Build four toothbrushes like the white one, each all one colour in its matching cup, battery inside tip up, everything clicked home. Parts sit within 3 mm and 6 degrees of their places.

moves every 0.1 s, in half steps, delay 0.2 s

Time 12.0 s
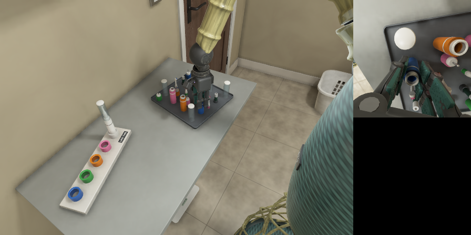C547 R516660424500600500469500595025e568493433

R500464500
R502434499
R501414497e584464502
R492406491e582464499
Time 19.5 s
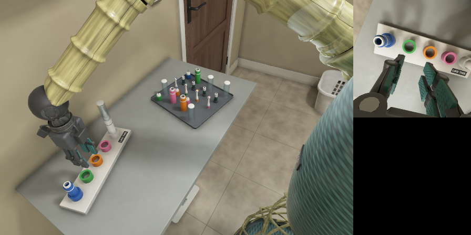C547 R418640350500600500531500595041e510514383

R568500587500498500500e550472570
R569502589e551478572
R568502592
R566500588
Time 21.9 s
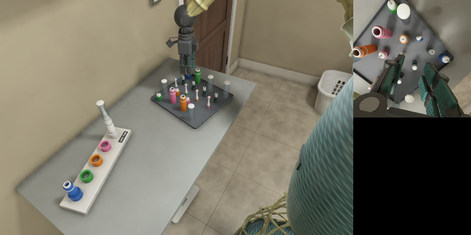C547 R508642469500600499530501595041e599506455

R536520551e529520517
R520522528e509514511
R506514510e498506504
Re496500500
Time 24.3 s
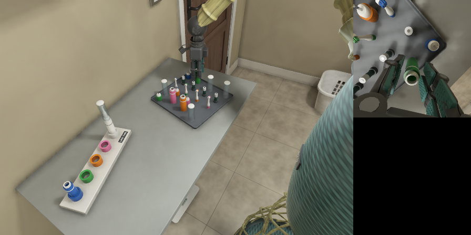C547 R517659480500600500530500595041e600516461

hold
R499498498500500500460
hold
hold
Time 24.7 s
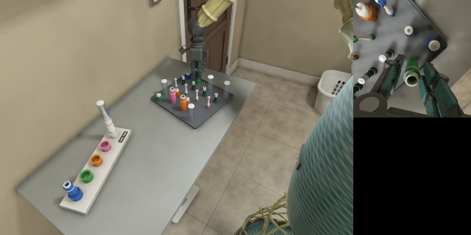C547 R517660480500600500530500595041e600516461

hold
hold
hold
R499484498
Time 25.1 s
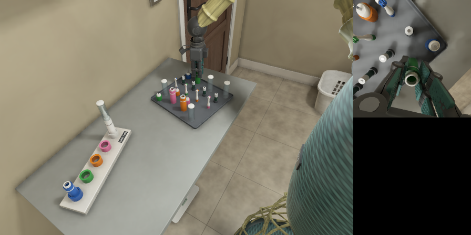C547 R517660479500600500530500595024e600516461

R500464500
R501434497e531470486
R500414496e539464483
R489410486e529460478
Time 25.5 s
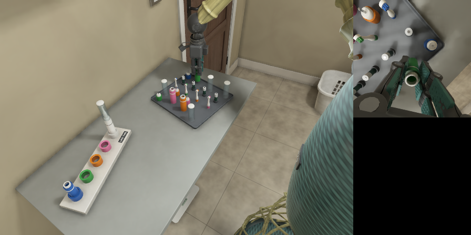C547 R517655480500600500530500595024e602514461

R477422470e509460476
R457442446e480462472
R439458427e453466470
R431476415e436474469
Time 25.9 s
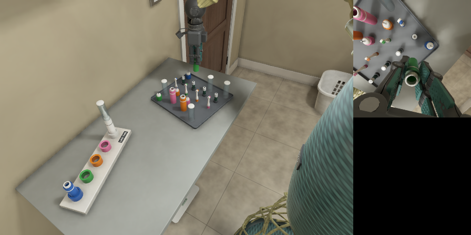C547 R514637475500600500531500595024e607506456

R430490414500500500500e432480469
R430498414e427484470
R430500414e423486467
R428500413e425490466
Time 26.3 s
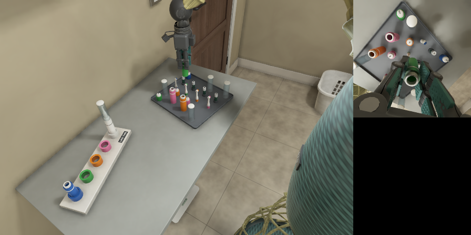C547 R499633457501600500530500595024e594499449

R428502410e424494465
R429500412e425494462
R430502414e425496459
R429502415e427500458
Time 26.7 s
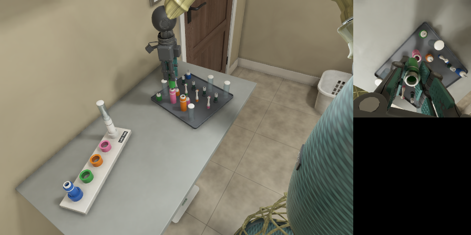C547 R484634439501600500530500595024e577497441

R430502414e428502455
R429500415501500502500e431502453
R430500414e431506453
R430500414e432508450
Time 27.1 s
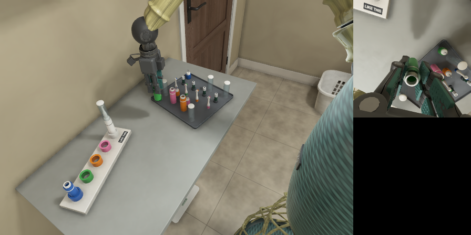C547 R469634420501600500530500595024e561496431

R430502414e433510449
R429502415e434514447
R430502414e436516446
R430502414e439518446
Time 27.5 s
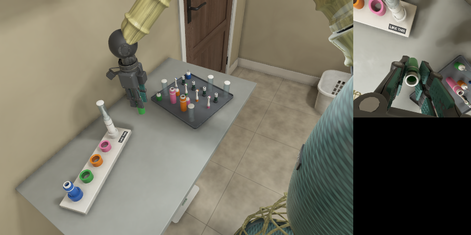C547 R453635401500600500530499595024e545498420

R430500414e440520445
R429502415e441524442
R429502415e443526441
R429502412e444528440
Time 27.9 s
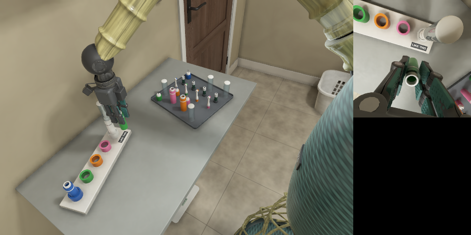C547 R438635382500600500530499595024e532502408

R430500414e446530439
R429502412e448534438
R430504417e449538437
R433512419e450542439
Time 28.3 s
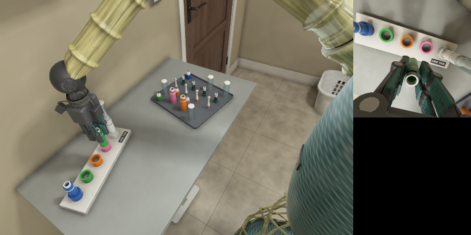C547 R423636364500600500530500595024e519508395

R441518428e455544446
R461522451e467536462
R479524473e480526479
R492514491
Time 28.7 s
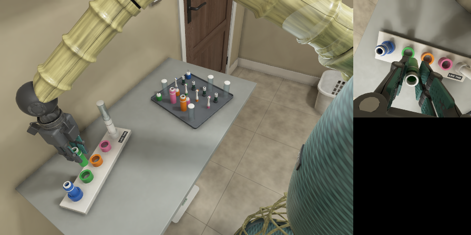C547 R409639347501600500530500595024e508517382

hold
hold
hold
hold
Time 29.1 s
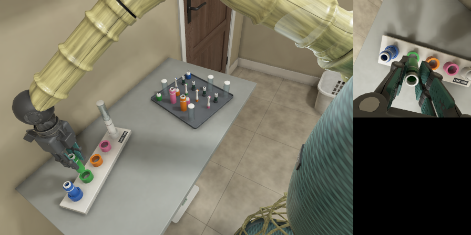C547 R407641345500600500530500595024e505521379

R501500502
R502500503
hold
hold
hold
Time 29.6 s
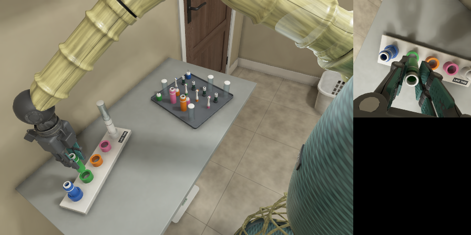C547 R408641345500600500530500595024e506521379

R500512500
R500528500
R500540500
R498540501
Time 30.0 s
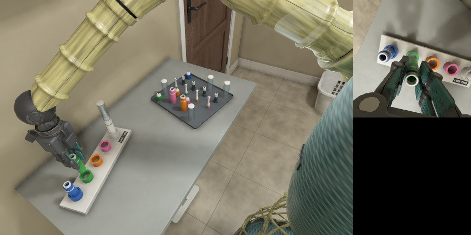C547 R408643345500600500530500595024e505521380

R500532500
R502524499
R502526499
R500530500
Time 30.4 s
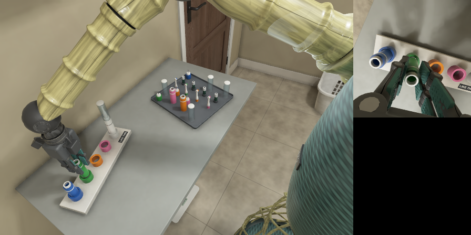C547 R408651345500600500530500595024e503526379

R500526500
R500516500e495514503
hold
hold
